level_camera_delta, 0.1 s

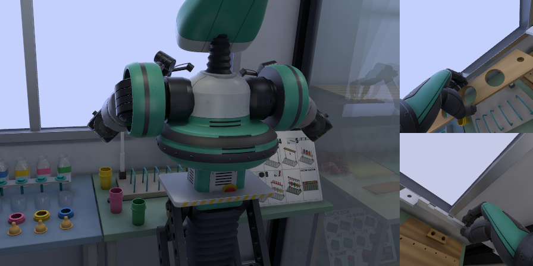R 239 386 1691, -4 99 16, -29 -16 94, 3, tips 15 38 124, 24 55 125, 6 56 125, -10 43 56, -22 41 51. L -126 384 1515, 3 100 -1, 29 -2 -96, 52, tips 16 -13 125, 21 -79 125, 4 -80 125, -12 -79 121, -28 -89 109. Base. Camera 724, 2 31 95, 100 -6 0

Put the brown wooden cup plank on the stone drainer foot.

R500499500500500500497t504520492i498490496m499493496r500500500l501500500 L487510532500500500485t499462490i500522495m500512497r500506499l500501500 B500500500
